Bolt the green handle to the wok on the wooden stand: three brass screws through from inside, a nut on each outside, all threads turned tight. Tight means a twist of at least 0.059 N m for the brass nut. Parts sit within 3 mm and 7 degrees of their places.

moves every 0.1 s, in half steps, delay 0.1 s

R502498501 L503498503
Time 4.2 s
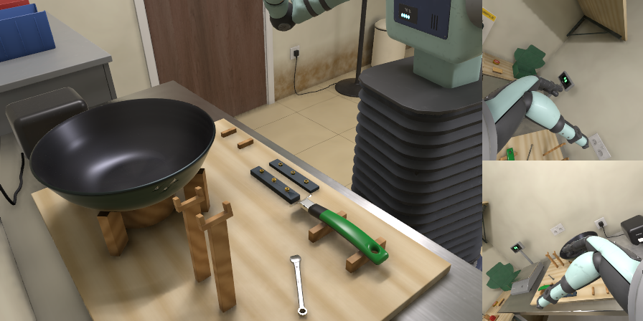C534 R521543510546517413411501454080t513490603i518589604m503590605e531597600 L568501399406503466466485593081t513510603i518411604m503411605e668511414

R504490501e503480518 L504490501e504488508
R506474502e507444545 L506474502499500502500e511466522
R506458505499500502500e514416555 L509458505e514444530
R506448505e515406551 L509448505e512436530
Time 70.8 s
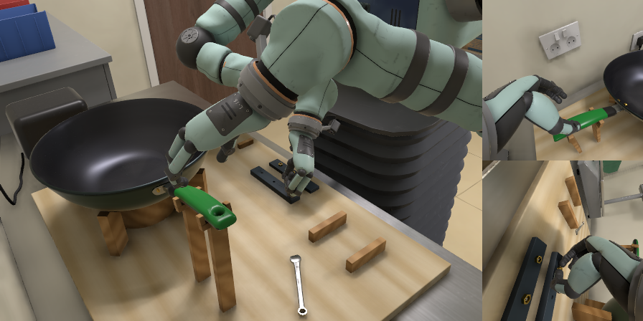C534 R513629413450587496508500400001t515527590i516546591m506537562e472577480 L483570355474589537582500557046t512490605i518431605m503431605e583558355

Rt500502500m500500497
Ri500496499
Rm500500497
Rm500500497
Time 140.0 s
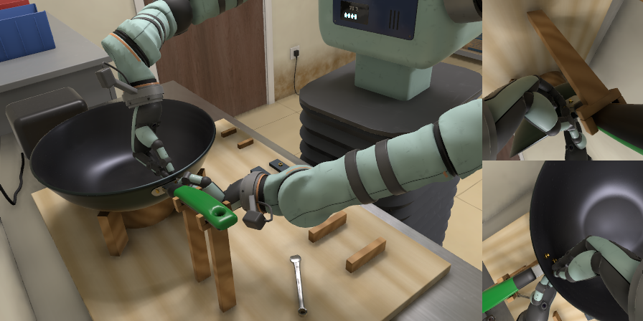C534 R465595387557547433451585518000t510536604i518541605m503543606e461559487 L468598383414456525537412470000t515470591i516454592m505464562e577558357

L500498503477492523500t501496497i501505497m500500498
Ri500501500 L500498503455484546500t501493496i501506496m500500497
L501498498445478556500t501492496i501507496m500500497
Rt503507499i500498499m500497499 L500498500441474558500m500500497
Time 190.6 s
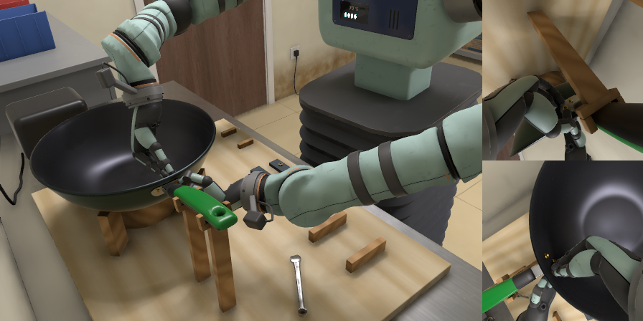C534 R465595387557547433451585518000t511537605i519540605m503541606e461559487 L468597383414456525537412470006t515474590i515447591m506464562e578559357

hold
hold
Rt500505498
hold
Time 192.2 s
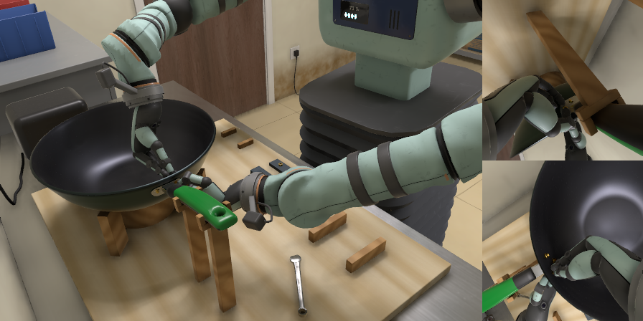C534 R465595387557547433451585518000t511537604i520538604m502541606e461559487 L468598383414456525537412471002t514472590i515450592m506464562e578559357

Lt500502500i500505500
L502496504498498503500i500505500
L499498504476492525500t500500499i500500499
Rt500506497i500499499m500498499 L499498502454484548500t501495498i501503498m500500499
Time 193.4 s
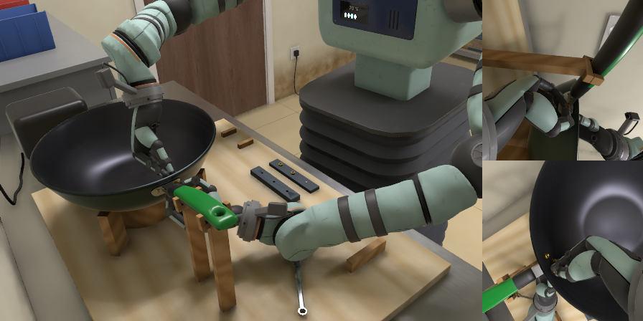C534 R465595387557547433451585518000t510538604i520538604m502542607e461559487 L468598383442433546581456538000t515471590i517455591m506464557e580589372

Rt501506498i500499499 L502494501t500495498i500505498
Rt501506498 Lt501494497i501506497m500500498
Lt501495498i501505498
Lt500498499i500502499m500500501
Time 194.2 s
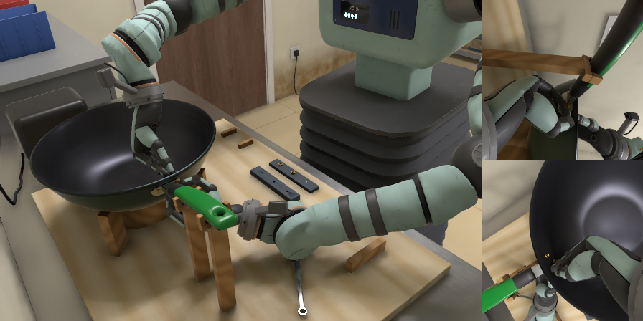C534 R465595387557547433451585518000t510538603i519537604m502542607e461559487 L468597383441433546581455538000t514472591i516454591m506464555e580589372

L503496502550522460500t500503500i499495501
Rt500498500i501506502m500501500 L505494504560526451500t500501500i499495500
Rt500496500i501507502m500502499 L505494504560526445500m500500503
L504494505557524443500i500498500m500500505
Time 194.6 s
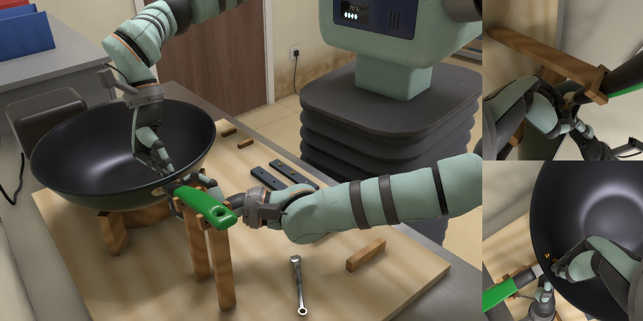C534 R465595387557547433451585518000t510537603i519538604m502542607e461559487 L468597383428439532565424503006t514474591i515449591m506464556e583581364

Rt500499499i501504501m500500499 L502494504553520444500m500500505
Rt501504499i500501500m501498499 L503494500532512464500m499500504
Rt502505499 L501494498510504487500
Ri499500500
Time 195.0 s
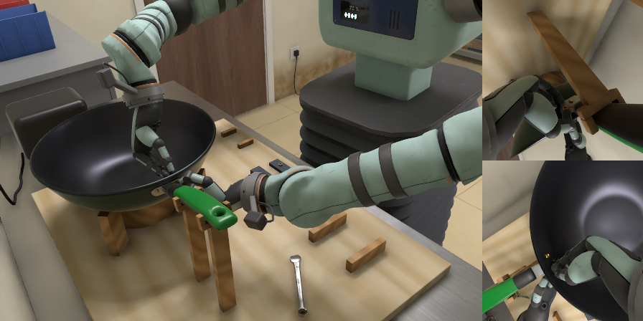C534 R465595387557547433451585518000t510537603i519539604m502543606e461559487 L468597383414456524537412470006t514474591i515448592m505464561e578560357

Rm501497499 L503496502
Rt503504500
hold
Rt503503500i500501500m501498499 Lt500496500i500504500
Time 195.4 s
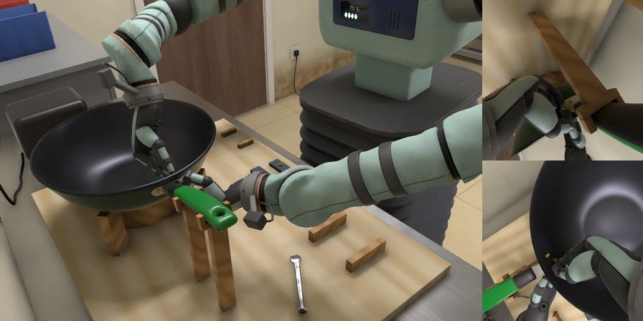C534 R465595387557547433451585518000t510538603i518539605m502543606e461559487 L468597383414456524537412470006t514474591i515447592m505464562e578559357

Rt503501500i499501500 L500498503t500495500i500505500
hold
Rt503501500 Lt500497500i500505500
Rt503503500 Lt500503500i500505500
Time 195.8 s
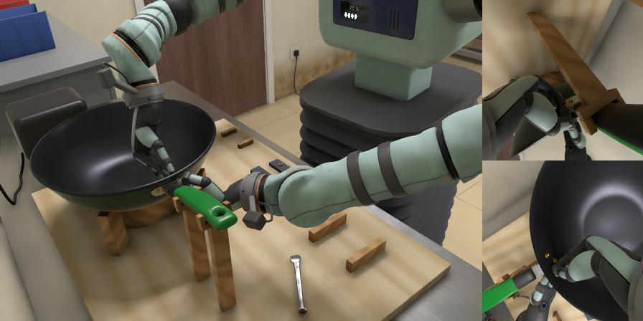C534 R465595387557547433451585518000t510537604i517539604m503543606e461559487 L468598383414456525537412471000t514470591i515452592m505464562e578560357

Li501505500
L500498503491498508500t501498498i501502498
Rt504509498i500495498m501494498 L499498504469490534500t501495498i501502498m500500499
Rt504508498i500496498 L500498503450480552500t500494498i500503498m500500498
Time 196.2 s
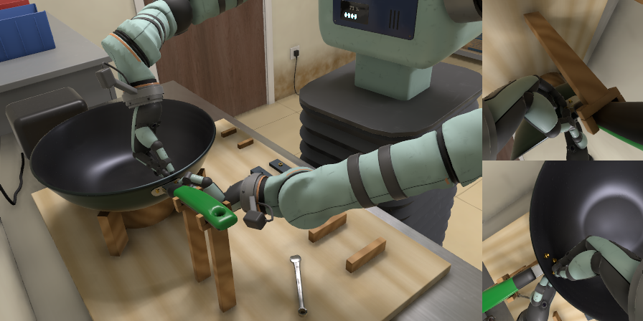C534 R465595387557547433451585518000t509537604i517539604m503544606e461559487 L468598383416452526543413477000t515472590i516455591m505464562e578561357

Rt504508498 L501498498442476556500
L501498498439474557500t500495498i501505497m500500497
Rt504508498i499497499m500494497 L500498500437472555500t500494498i501506497
L499498502446476544500
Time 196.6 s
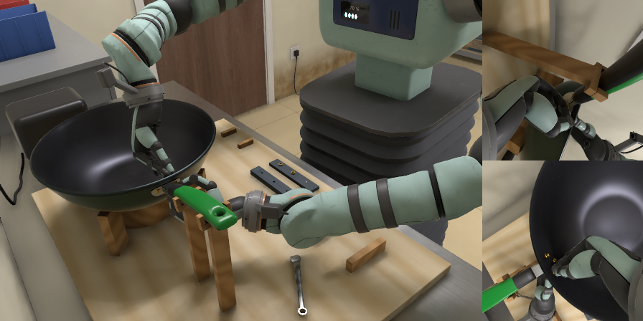C534 R465595387557547433451585518000t510538605i518538604m504543607e461559487 L468598383435435539575438522000t514471590i516454591m505464559e582583366

Rt503505498i499498499m500495497 L500496503472486524500t501493497i501506497m500500498
Rt503499500i500503501m500498498
Rt504507498i500496498m500494497 Lt501491496i501507496m500500497
Rt503501500i500503501m500498498 Lt501492496
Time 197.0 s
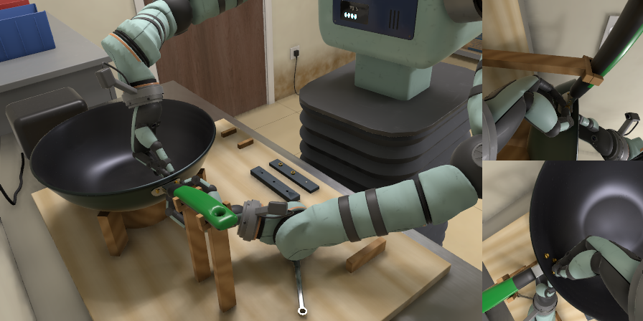C534 R465595387557547433451585518000t509538604i518539604m503544607e461559487 L468598383441433546581455539000t514471591i516455591m505464557e580589372

Rt503499500 Lt501495498i501504498m500500499
Lt500499500i500501500m500500501
Rt503500500 L502494504t500501500i500499500m500500502
Rt503502500i500501501 Lt500502500i500498500
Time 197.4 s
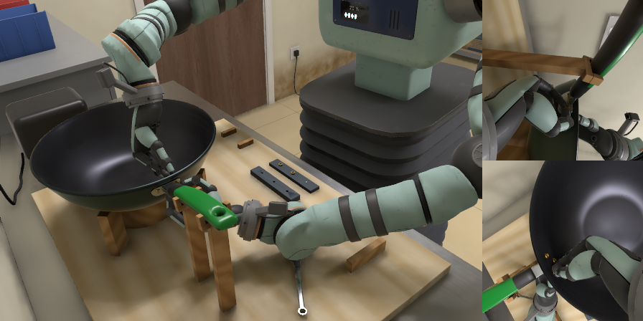C534 R465595387557547433451585518000t509537604i517540605m503544606e461559487 L468598383441433546581455539000t514471591i516455591m505464556e580589372

L503494502510504493500t500503500i500497500
L503494502533516473500t500504500i500497500
Rt504503499i500499500m501497499 L503496502554524456500i500496500
L505496504560524448500t500501500
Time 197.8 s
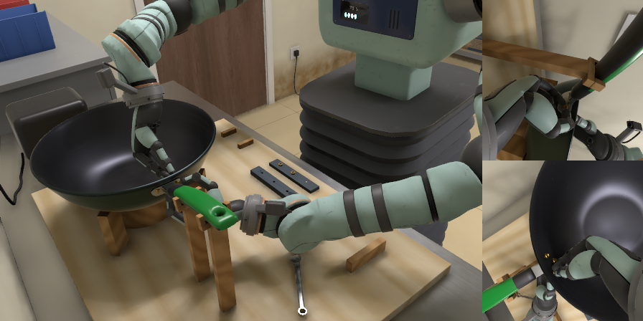C534 R465595387557547433451585518000t509538604i518541605m503544606e461559487 L468597384436434539576439523004t514474591i516451591m505464557e582587369

L505494504560524445500i499497500m500500502
Rt503501500i500499500 L504494505559524442500m500500504
L502494501547520448500m500500504
L502494497523510473500m500500502
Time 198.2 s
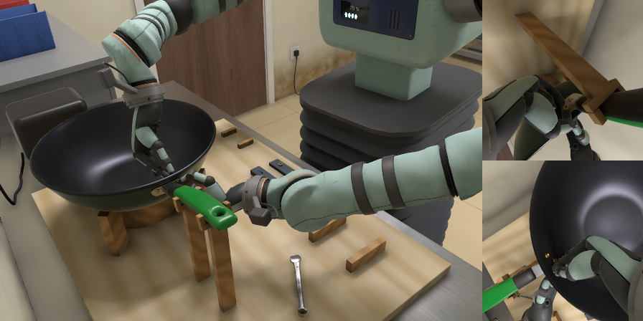C534 R465595387557547433451585518000t510537604i518540605m504544606e461559487 L468598384415454525540412473006t514474591i515448591m505464560e579562357

Rt503500500i500501500 Lm500500502
hold
L503496502498500499500
Rt503501500 Lm500499501
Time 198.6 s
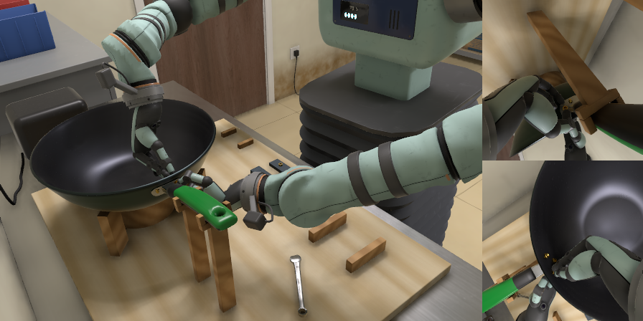C534 R465595387557547433451585518000t510537604i518539604m504544606e461559487 L468597383414456524537412470006t514474591i515448591m505464562e578560357

hold
hold
R503498500m500498499
hold
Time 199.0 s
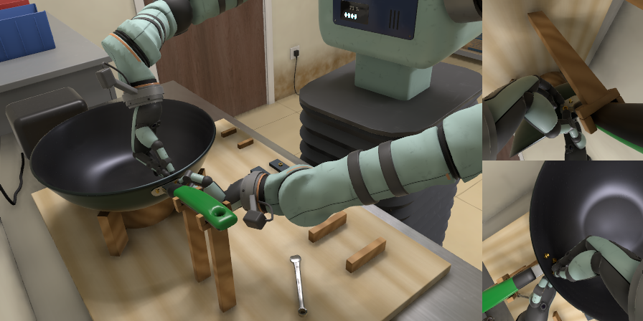C534 R465595387557547433451585518000t510537604i518539604m504544606e461559487 L468597383413456524536412471007t514474591i515448591m505463562e578559356

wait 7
Rt502501500i501503501
Rt502500500
hold
hold
L500498503t501496500i501503500
Rt502501500 Lt501495500i501505500
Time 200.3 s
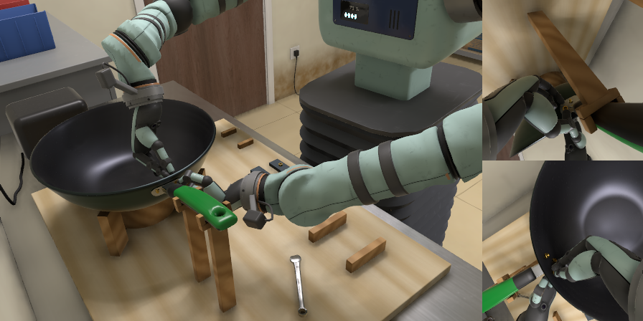C534 R465595387557547433451585518000t510537604i518540605m504544606e461559487 L468597383413456525536412471006t514474591i515448591m505463562e578559356

hold
Rt503501500i499501500 Lt500502500i500505500
Li500505500
L500498503496500505500
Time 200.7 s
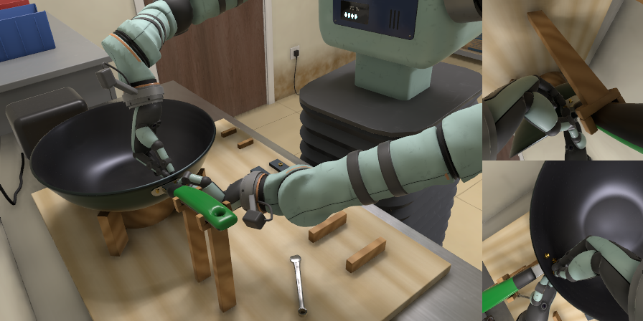C534 R465595387557547433451585518000t510537604i518539605m504543606e461559487 L468598383413456525536412471001t515472591i516453592m505463562e578559357

Rt503502500m500498499 L499498504477492527500t500498499i500501499
Rt504503500 L500498503455482549500t500495498i500502498m500500498
L502500497442476556500t501494498m500500497
Rt503502500 L502500497439474557500t501494498i501504498
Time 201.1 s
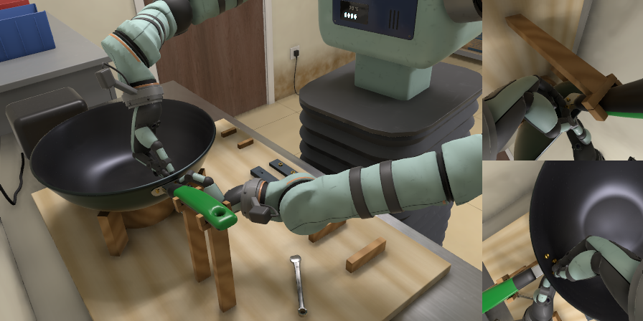C534 R465595387557547433451585518000t509537605i517539604m503543606e461559487 L467597384424443530559419495000t514472590i516455591m505463562e581572360

L502500497437474555500t501494498m500500497
L501498498442474549500i501506497
L503498500464482530500t501493497m500500497
Rt504507498i500497499m500494498 Lt500492496i501507497
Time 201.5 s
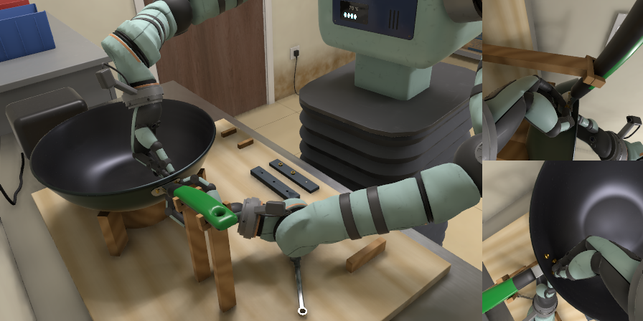C534 R465595387557547433451585518000t509536605i517539604m503543606e461559487 L468598384441434546580453537000t515471591i516455591m505463558e580588370

Rt504502500i500502501m500498499 Lt500493496i501506497m500500497
Rt504509498i500496498m500494498 Lt500494497i501505498
Rt504509498m501494498 Lt501495497i501504498
L504496501t500498499i500502499m500500501
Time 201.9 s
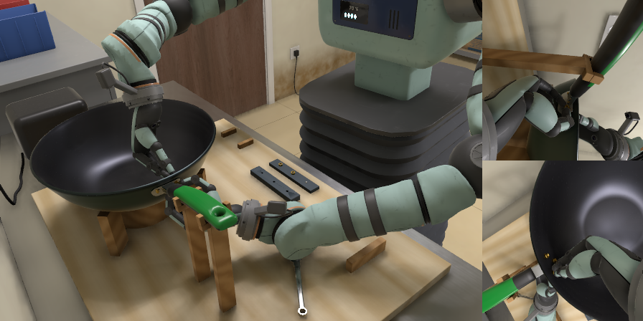C534 R465595387557547433451585517000t509537605i518539604m503543607e461559487 L468598384441433546581456539000t515471591i516455591m505463555e580589372

L504494501t500501500i500499500
Lt500502500
L503496502505502496500t500503500i500498500
L503496502527512478500t500503500i499498500
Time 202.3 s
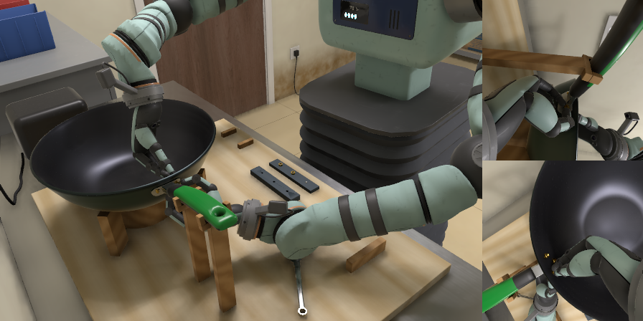C534 R465595387557547433451585518000t510538605i518539604m503543607e461559487 L468597384441433545581454538002t515473591i516453591m505463556e580589372

L503494502550522460500t500503500i499496500
L506494502560526451500
L505494504561526446500t500501500i499497500m500500502
L503494502559524442500t500499500i500498500m500500504
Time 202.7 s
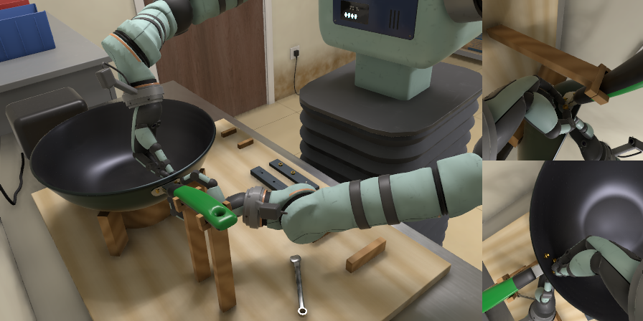C534 R465595387557547433451585518000t510539605i519540605m504541606e461559487 L468597384425441530561421497007t515475591i515449591m505463557e583577362

L503494502553522444500m500500504
L503494500530512465500i500499500m500501503
L501494498508504486500m500500502
Lm500500502
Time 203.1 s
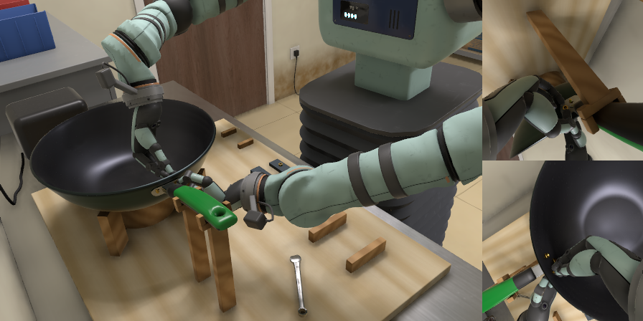C534 R465595387557547433451586517000t510539605i519540605m504540606e461559487 L468597383414456524537412471006t515474591i515448591m505464561e579561357

hold
Lt500497499i500502500
L502498501t500495499i500504500
L502500501t500495500
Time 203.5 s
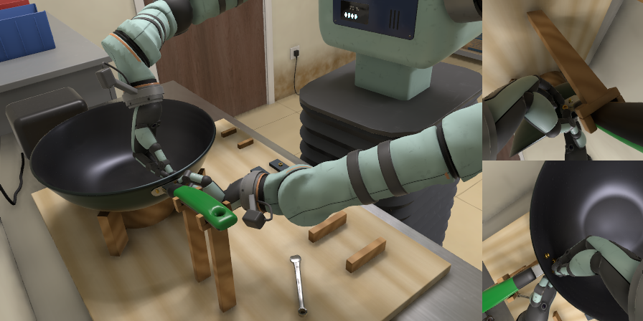C534 R465595387557547433451585518000t511539605i519540605m504540606e461559487 L468597383414456525536412471005t515473591i515448591m505464562e578559357

Li500505500
Lt500502500i500505500
hold
L500498503496498505500i501505500
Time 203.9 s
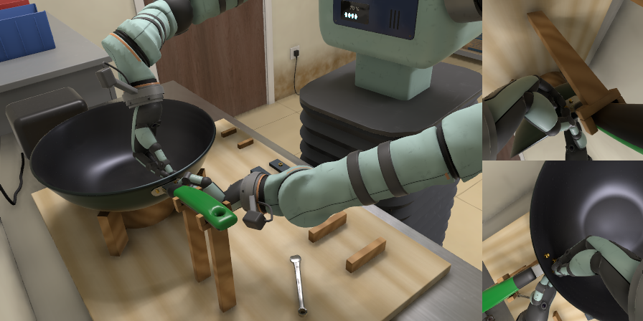C534 R465595387557547433451585518000t511539605i519540605m504540606e461559487 L468598383414456525536412471000t515472591i516454592m505464562e578559357

L499498504477492527500t500496498i500502498
L499498502455484549500t501494498i501502498m500500498
L501498498443476557500t501493498i501502498m500500497
L501498498439474557500
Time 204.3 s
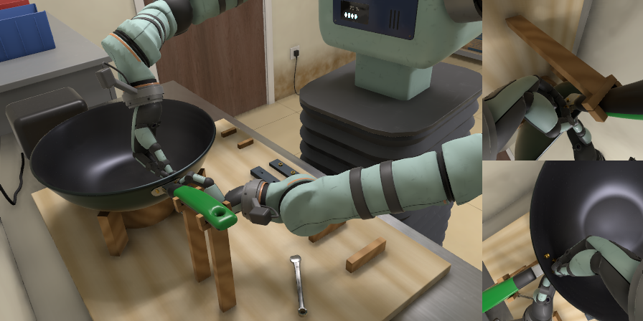C534 R465595387557547433451585518000t511540605i519540605m504540606e461559487 L468597384424442530559419494000t515471590i516455591m505463561e581572360

L500498497437472555500i500505498m500500497
L500498497442474549500t500494498i500506497m500500497
L502498501465484529500i501507496
L503496502487494510500t501493496m500500498
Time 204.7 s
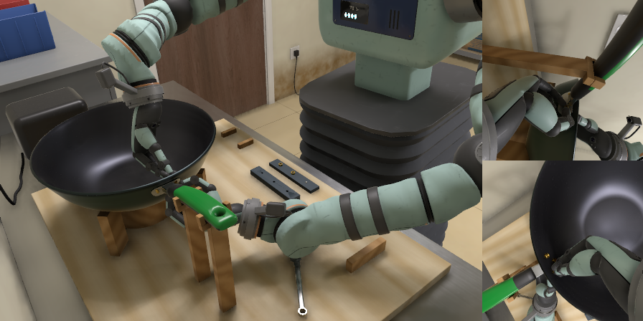C534 R465595387557547433451586517000t511539605i519540605m504540606e461559487 L468598383441433546581453536000t515471591i516454591m505463557e580588370

Lm500500498
Lt501492496i502508496m500500498
Lt501493497i501507497
Lt500498499i499503499m500500501
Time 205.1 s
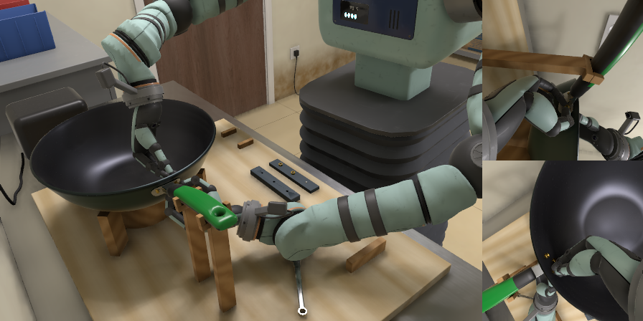C534 R465595387557547433451586517000t511539605i519540605m504540606e461559487 L468598384442434547581456539000t514470590i519455592m505463555e580589372

Lt500501500i497499500
L502494504t501502500i499498499
L502494504505502496500t501503500i500497499
L503494502529512479500t501504500i500497500
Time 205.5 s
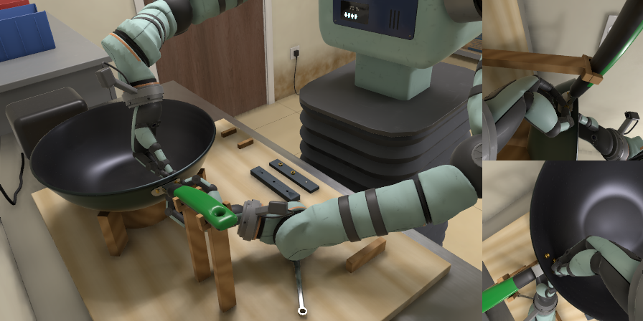C534 R465594387557547433451585517000t511540605i519540605m504540606e461559487 L468597384441433546581455538000t515471590i516453591m505463556e580589372

L503496502552522459500i499496500
L504496501560524448500
L505494504560524445500i499497500m500500502
L504494505558524444500t499500500m500500504
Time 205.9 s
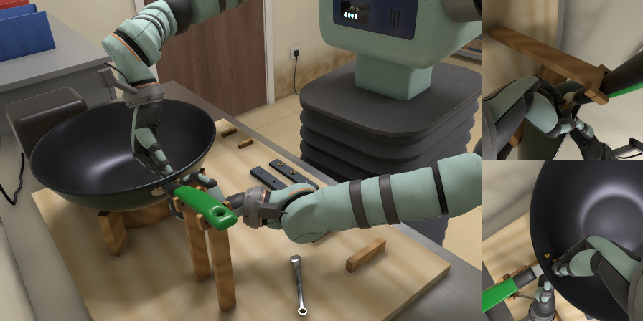C534 R465594387557547433451585517000t511540605i519540605m504540606e461559487 L468597383427439531565424503006t515474590i515449591m505463556e583582365

L503494502554522446500m500500505
L502494497532512464500
hold
Lm500500501
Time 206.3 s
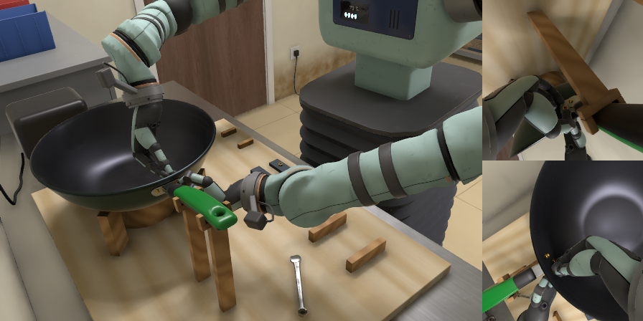C534 R465595387557546433451586517000t511539605i519540605m504540606e461559487 L468597383414456524537412470007t514474590i515447591m505464561e578560357

Lt500499500
Rm500497498
R500496503t502502499i499498499m500501498
R499494504t502494500i500505500m500507499
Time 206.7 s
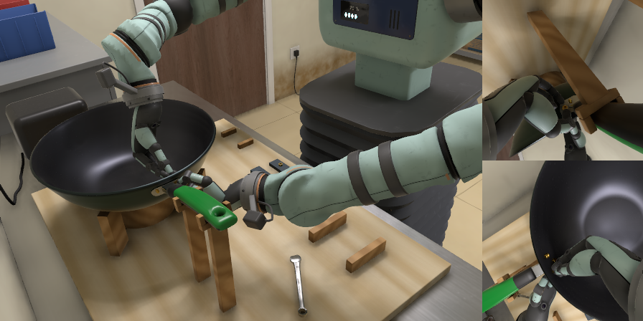C534 R465594387557547433451585517000t511540605i519540605m503540606e461559487 L468597383414456524537412471006t514474590i515447591m505464562e578560357

R497494508t502488500i499510501m500511501
R496492509i500510500m500509500
R496492509i500507501
R497492508t500496500i500503500
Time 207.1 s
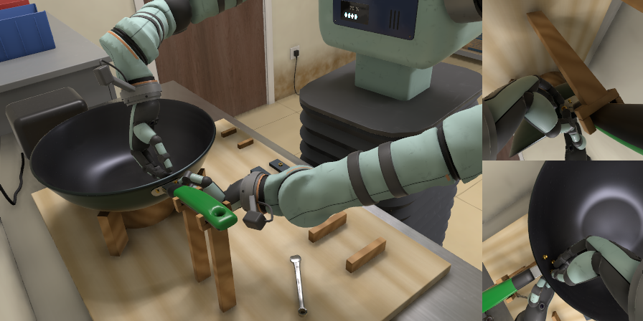C534 R464594388557547433451585518009t513529604i518550605m503551605e460558488 L468597383414456524537412471006t514473590i515447591m505464562e578560357

hold
hold
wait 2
R503498500t500505500i500496500m500495500
R504498498
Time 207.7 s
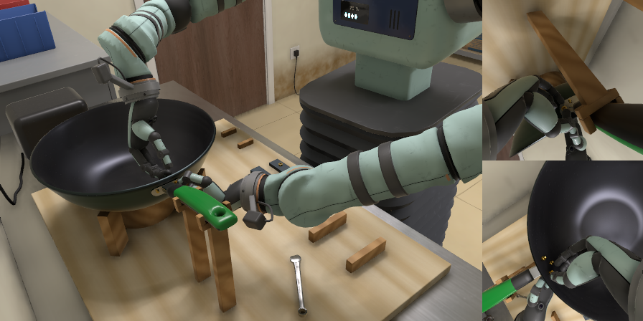C534 R463593389557547433451585518011t513528604i518551605m503551605e460558488 L468597383414456524537412471006t514473590i515447591m505464562e578560357

R505498496t500505500i499495500m500495500
R506500495t500505500i499495500m500495500
Rt500504500i500495500m500495500
Rt500501500i500498500m500499500
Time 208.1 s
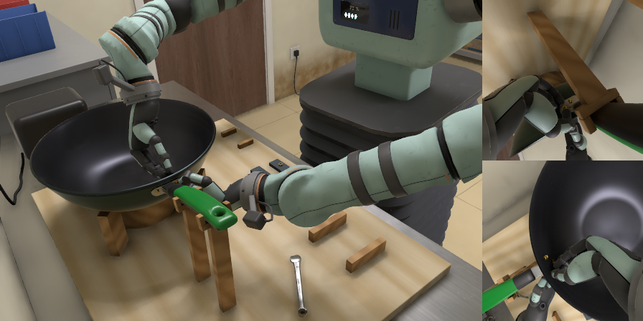C534 R464594387557547433451585518000t513533605i518546605m503546605e461558487 L468597383414456524537412471006t514473590i515447591m505464562e578560357

Rt501507498i500495498m500497499
Rt501513495i499491496m501496498
Rt502517493i499489495m501494497
Rt501508497i499494498m500498499
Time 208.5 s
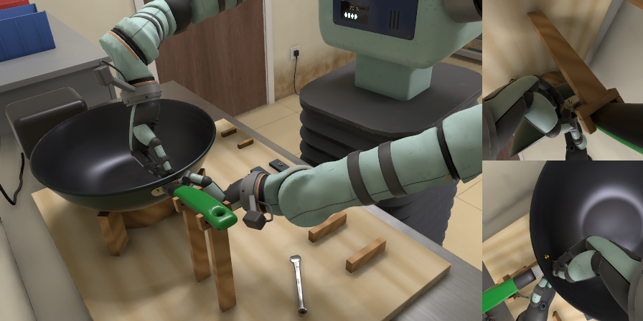C534 R464594387557547433451585518000t512538604i518543605m504541605e461558487 L468597383414456524537412471006t514473590i515447591m505464562e578560357

Rt501502499i500498499m499500500
R503498500m499500500
R506498499t501502499i500498499m501500500
R506500499m501500500
R504500498
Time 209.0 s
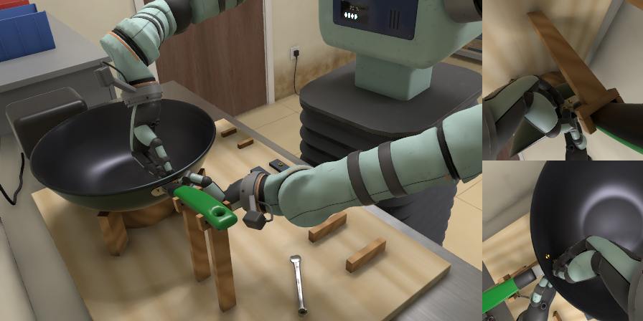C534 R465594387557547433451585518000t512536604i518544605m504542605e461558487 L468597383414456524537412471006t514473590i515447591m505464562e578560357

R504498498
R506498499
hold
R505500496
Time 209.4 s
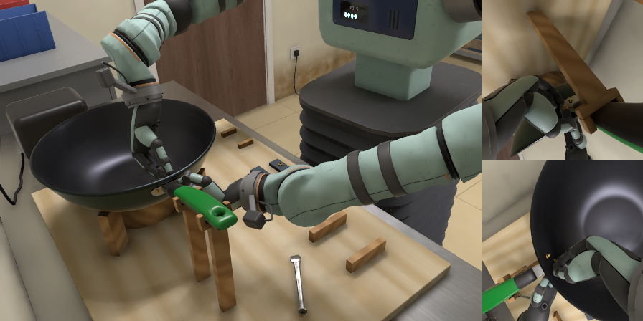C534 R465594387557547433451585518000t513536604i518544605m504542604e461558486 L468597383414456524537412471006t514473590i515447591m505464562e578560357

Rt500505498i499496499m500499500
Rt501512496i499492497m500498499
R506498499t501508498i499494498m500499500
Rt501505498i499496498
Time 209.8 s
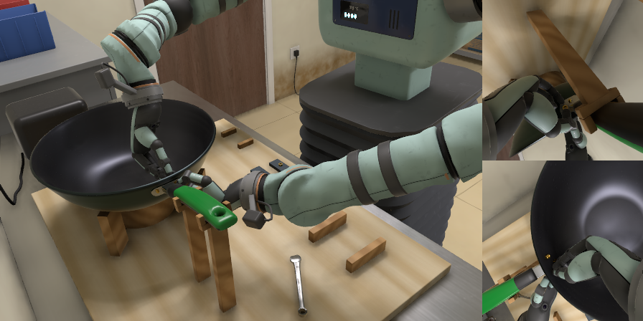C534 R465595387557547433451585518000t512537604i518543605m504541604e461559486 L468597383414456524537412471006t514473590i515447591m505464562e578560357

Lt500498500i500502500
Rt501505498 L503498502t500496500i500504500
L502500501i500504500
Lt500499500i500505500
Lt500502500i500505500
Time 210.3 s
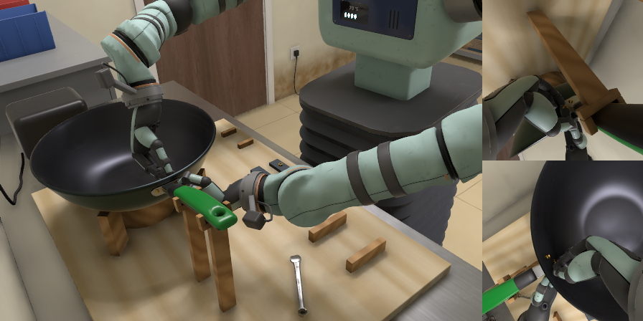C534 R465595387557547433451585518000t512537604i517544605m504541604e461559486 L468598383414456524537412471002t514471591i515450591m505464562e578560357

Rt501507498i500494498
Rt501508498 L503498502496500505500i500505500
L500498503475492526500t500497499i500501499
Rt501505498i499495498 L499498502454482548500t501495498i501502498m500500499
